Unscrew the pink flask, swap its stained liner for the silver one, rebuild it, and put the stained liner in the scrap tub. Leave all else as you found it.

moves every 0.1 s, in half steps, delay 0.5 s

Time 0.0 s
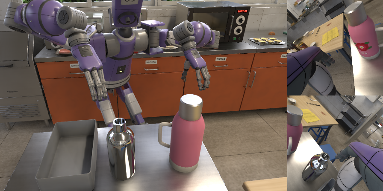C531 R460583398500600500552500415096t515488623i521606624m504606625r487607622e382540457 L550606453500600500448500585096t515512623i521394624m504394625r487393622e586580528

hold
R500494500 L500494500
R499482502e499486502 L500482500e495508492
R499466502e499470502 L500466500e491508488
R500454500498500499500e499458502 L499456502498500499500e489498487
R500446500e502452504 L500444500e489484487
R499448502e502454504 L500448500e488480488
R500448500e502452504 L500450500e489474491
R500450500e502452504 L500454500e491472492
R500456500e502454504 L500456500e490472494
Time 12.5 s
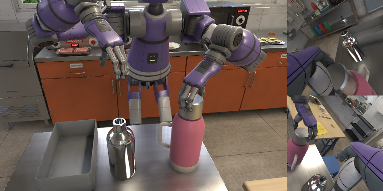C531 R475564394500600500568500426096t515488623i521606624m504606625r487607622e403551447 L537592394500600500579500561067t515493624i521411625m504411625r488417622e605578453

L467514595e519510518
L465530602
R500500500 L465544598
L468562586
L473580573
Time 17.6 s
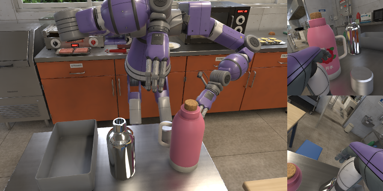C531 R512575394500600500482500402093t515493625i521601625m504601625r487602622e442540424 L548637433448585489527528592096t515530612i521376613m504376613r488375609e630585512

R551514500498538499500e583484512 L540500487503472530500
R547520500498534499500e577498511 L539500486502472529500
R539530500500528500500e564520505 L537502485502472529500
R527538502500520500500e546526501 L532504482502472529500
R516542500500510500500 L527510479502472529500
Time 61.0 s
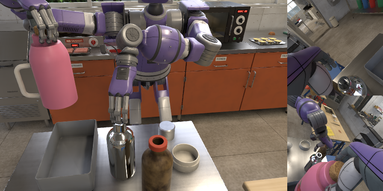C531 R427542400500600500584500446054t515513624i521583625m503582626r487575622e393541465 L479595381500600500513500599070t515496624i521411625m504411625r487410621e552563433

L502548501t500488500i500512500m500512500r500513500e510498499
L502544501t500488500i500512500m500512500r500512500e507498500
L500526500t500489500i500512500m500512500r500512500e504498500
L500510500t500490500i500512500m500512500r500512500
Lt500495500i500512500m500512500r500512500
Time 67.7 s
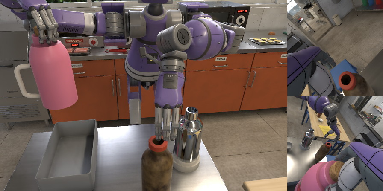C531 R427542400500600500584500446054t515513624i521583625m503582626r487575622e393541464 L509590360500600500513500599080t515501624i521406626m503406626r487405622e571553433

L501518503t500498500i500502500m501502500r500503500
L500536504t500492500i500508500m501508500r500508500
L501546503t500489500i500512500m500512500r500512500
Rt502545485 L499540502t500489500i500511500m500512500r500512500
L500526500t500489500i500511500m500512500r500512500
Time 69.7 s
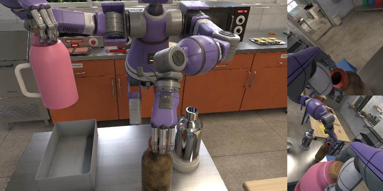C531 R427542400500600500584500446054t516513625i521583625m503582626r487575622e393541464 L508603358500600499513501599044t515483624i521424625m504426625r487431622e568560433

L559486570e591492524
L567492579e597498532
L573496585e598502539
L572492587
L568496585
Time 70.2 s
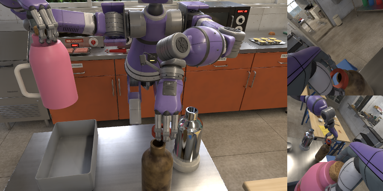C531 R427542400500600500584500446054t515513624i521583625m503582626r487575622e393541465 L511595363500600499513501599044t515484624i521424625m503426625r487431622e572557434

L560498575
L549502559
L534516541
L517524522
L507520509
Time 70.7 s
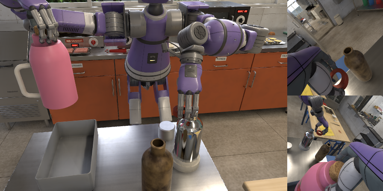C531 R427542400500600500584500446054t515513624i521583625m503582626r487575622e393541465 L529593383500600498513502599044t515484624i521424625m503426625r487431622e596556443

hold
hold
hold
L503510499
L504520498
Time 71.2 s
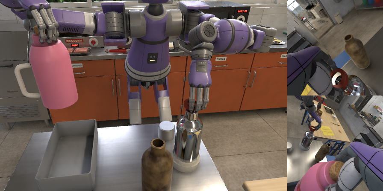C531 R427542400500600500584500446054t515513624i521583625m503582626r487575622e393541465 L538596395500600499513501599044t515484624i521424625m503426625r487431622e609558452

L504526498
L503524499e501506503
L500516500e502498501
Lt500483497e500498500
hold
hold
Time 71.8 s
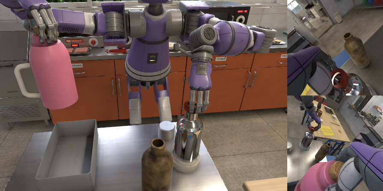C531 R427542400500600500584500446054t515513624i521583625m503582626r487575622e393541465 L538598395500600499513501599044t515484624i521424625m503426625r487431622e610560452

hold
Lt500488498i499509499m501505499
Lt500496500i500503500m500502500
L502498501t500501500i500499500m500499500r500499500
Lt500501500i500499500m500499500r500498500
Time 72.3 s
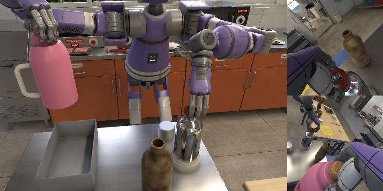C531 R427542400500600500584500446054t515513624i521583625m503582626r487575622e393541465 L538601394500600499513501599044t515484624i521424625m503426625r487431622e610560453

L500498500t500501500i500498500m500498500r500497500
L500496500t500502500i500498500m500498500r500497500
L500476500t500505500i500494500m500493500r500493500
L502456501t500510500i500487500m500488500r500485500
L511454502501500503500t500514500i500484500m500484500r501482501
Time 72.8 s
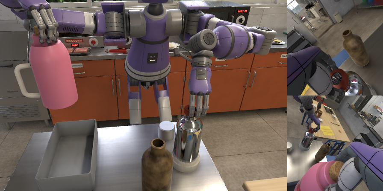C531 R427542400500600500584500446054t515513624i521583625m503582626r487575622e393541465 L539601394500600499513501599047t515485624i521423625m504425626r487431622e610560453

L528468503500500507500t500517500i500483500m500482500r500479500
L558494504500500516500t500517499i500484499m500482500r500480499
L584516508497498524500t500517496i500485496m500482497r500481497
L603532510499498530500t500516493i500485492m500482493r500484495e578526607
R504498500 L612540511499498532500t500516491i500487492m501486492r501485493e572518617
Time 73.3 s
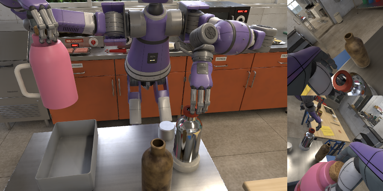C531 R427542400500600500584500446054t515513624i521583625m503582626r487575622e393541465 L539595394500600499513501599063t515492624i521413626m504415626r487419622e610558452

R523498500 L600548508497498536500t499514491i500485490m501487491r500485491
R549500496500498500500 L584560508498498538500t500510493m500491493r500488492
R579498496 L561570506497498540500i500495496
R601498495500496500500 L542576504497498540500i500499498
R610498495500496500500e523478469 L522582502497498540500
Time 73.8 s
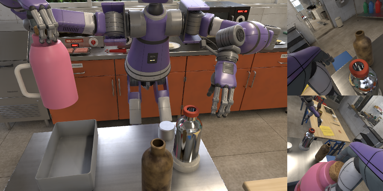C531 R427542400500600500584500446054t515513624i521583625m503582626r487575622e393541465 L557597396482598499512504599096t515519620i521388621m503387622r487389619e623561468

R612498495500496500500 L511584502498498538500
R614498496500496500500 L504590500497498540500
R612498495500496500500 L504586498498496538500
R615500494500496500500 L503592499497496540500
R612498495500496500500 L502586501497498540500
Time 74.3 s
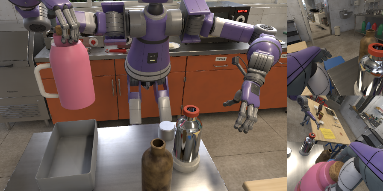C531 R445542399500600500585500448054t515513624i521583625m503582626r487575622e395540460 L573613398449586496508509599096t515531612i521377613m504376613r487375610e632566490

R611498496500496500500e554472455 L501588503497498540500
R605498495498496499500e554472460 L500584500496498537500e432606501
R585498497498496499500e547478468 L499570502497498528500e432588497
R560498496 L498552503499498521500e443564494
R531498499 L499526502500498512500
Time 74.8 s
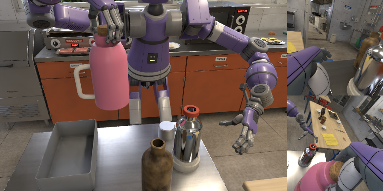C531 R474542397499600500587501451054t515513624i521583625m503582626r487575622e405534449 L573635397423563493502513599096t515531612i521377612m504376613r487375610e628583492

hold
hold
R500498500 L500500500
R504498500500498500500
R524498498500492500500
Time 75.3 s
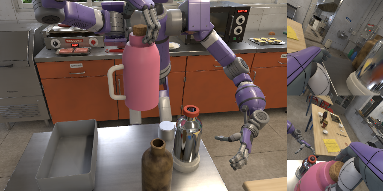C531 R496542396499600500589501454054t515513624i521583625m503582626r487575622e418528440 L573651398409540491497514599096t515531612i521377612m504376613r487375610e613607493

R549500496500484500500
R577500495500476500500
R601500495499470502500
R612498495497466501500e595488461
R613500493498464499500e601490467
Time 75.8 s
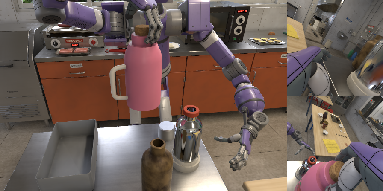C531 R498542397499600500589500454054t515513624i521583625m503582626r487575622e419528439 L572652398409539491496514599096t515531612i521377612m504376613r487375610e611608492

R600502492498468499500e597496474
R585508494498472499500e587504479
R558526497498474499500e556516484
R531550499498474499500e525530485
R511580497500474500500e502548485
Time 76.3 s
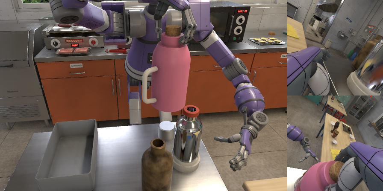C531 R521542395499600499597501478054t515513624i521583625m503582626r487575622e436526430 L573652398409540491496514599096t515531612i521377612m504376613r487375610e611608492

R503600499500472500500e494564483
R500612500500468500500e493566484
R500612500501468498500
R499612497500468500500
R499604497500470500500
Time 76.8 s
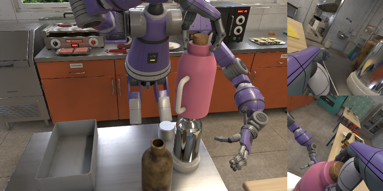C531 R537549394500600498600500503054t515513624i521583625m503582626r487575622e454529425 L573652398409539491496514599096t515531612i521377612m504376613r487375610e611608492

R500584500500478500500
R499566502500488500500e501532498
R500550500
R500542500
R500524500
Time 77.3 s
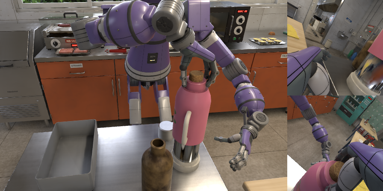C531 R537578394501600498595500531054t515513624i521583625m503582626r487575622e454546421 L572652398409540491496514599096t515531612i521377612m504376613r487375610e612609492

hold
hold
hold
hold
R499504502
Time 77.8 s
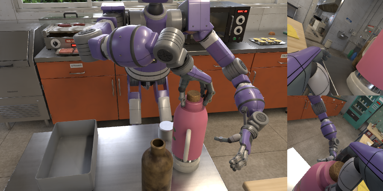C531 R537593394501600498592500538054t514513624i521583625m503582626r487575622e454555420 L573652398409540491496514599096t515531612i521377612m504376613r487375610e611608492

R501508503
R501510503
R500510500
R500510500
R500510500
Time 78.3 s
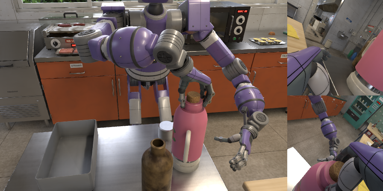C531 R537594394501600498592500538054t514513624i521583625m503582626r487575622e454556420 L573652398409539491496514599096t515531612i521377612m504376613r487375610e611608492

hold
hold
hold
R498500499
R498502499
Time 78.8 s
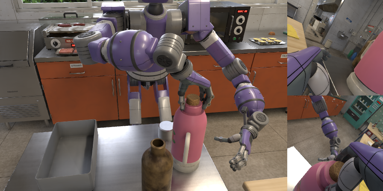C531 R537596394501600498593500538054t514513624i521583625m503582626r487575622e454557420 L572652398409539491496514599096t515531612i521377612m504376613r487375610e611608492

R498506499
R500510500
R502512501
R503512502
hold
hold
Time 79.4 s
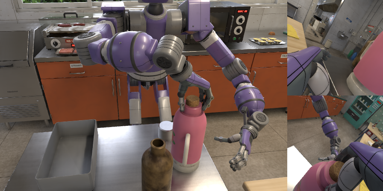C531 R537597394501600498592500538054t514513624i521583625m503582626r487575622e454558420 L573652398409539491496514599096t515531612i521377612m504376613r487375610e611608492

hold
R500508500t502539489i499475496m502484496
R500510500500506500500t501534492i499478497m502485497
R500510500500542500500t501530493i499480497m501486497e466490503
R500510500500582500500t501527495i498482498m501488497
R498510499501598498500t502526496i498483498
R498510499502596497500t502525496m500489498
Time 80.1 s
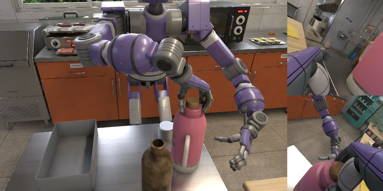C531 R537599394501600498593500538054t514513624i521583625m504582626r487575622e454559420 L572652398409540491496514599096t515531612i521377612m504376613r487375610e611608492

R498510499501594498500t502524496i499484498
R498508499501596498500i499485498
R498508499501598498500t502523497m501490498
R498508499501606498500
R498508499501612498500t503523497
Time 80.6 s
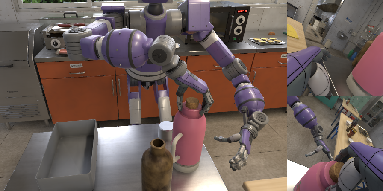C531 R537599394500600498599499486055t513511624i521582625m505582625r487575622e445555422 L572652398409539491496514599096t515531612i521377612m504376613r487375610e612609492

R500508500499614497500
R500508500498618499500
R500506500500614500500t504523497e608500499
R501508503500614500500e607480508
R501506503500614500500e606468517
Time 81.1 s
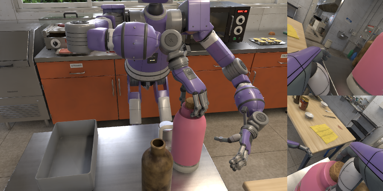C531 R537600394500600499553499415055t513511624i522582625m505582625r487575622e447549422 L572652398409539491496514599096t515531612i521377612m504376613r487375610e612609492

R501506503498610499500
R501506503500572500500
R502504501499528502500
hold
hold
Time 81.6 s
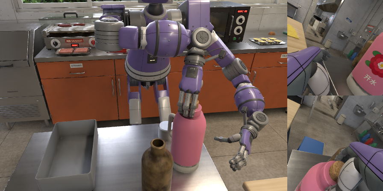C531 R537600394501600499455499410055t514511624i522582625m505581625r487575622e470547421 L572652398409540491496514599096t515531612i521377612m504376613r487375610e612609492

R500504500500500500500t502517498i499489499m500493499
Rt501506500i500496500m500498500
R500500500t500499500i500501500m500501500r500501500
R502498501t500499500i500501500r500502500
R502498501t500498500i500502500m500502500r500503500
R500498500500492500500t500498500i500502500m500502500r500503500
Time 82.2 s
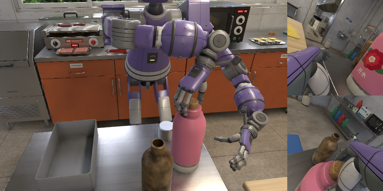C531 R537600394500600498423499436056t515511624i522582625m505581625r487575622e483546423 L572652398409539491496514599096t515531612i521377612m504376613r487375610e611608492

R501498498500454500500t500494500i500505500m500506500r500507500e467462497
R501498498499412502500t500490500i499511500m500511500r500517500
R499498502499388502500m500511500r500517500
R499500502501384503500t501494500i499506500m500507500
R498500499501384503500i500501500m500502500
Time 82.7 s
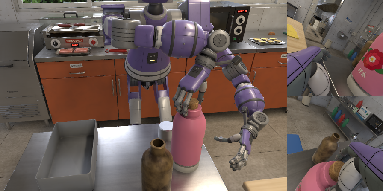C531 R537600394500600498423499436061t514509624i522585625m504584625r487577622e483546423 L573652398409539491496514599096t515531612i521377612m504376613r487375610e611608492

R500500500500384500500e394504502
R500500500500384500500
R500498500500384500500t500501500
R498500499500396500500e444514509
R499500497500406500500
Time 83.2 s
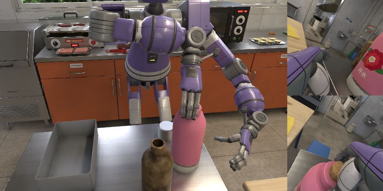C531 R537599394500600498494498400082t515498624i521596626m504596625r487595622e467540421 L572652398409539491496514599096t515531612i521377612m504376613r487375610e612608492

R499498497500414500500
R502500497502416501500
R502500497500414500500e517568491
R503500499500404500500e545588487
R498502499499394502500
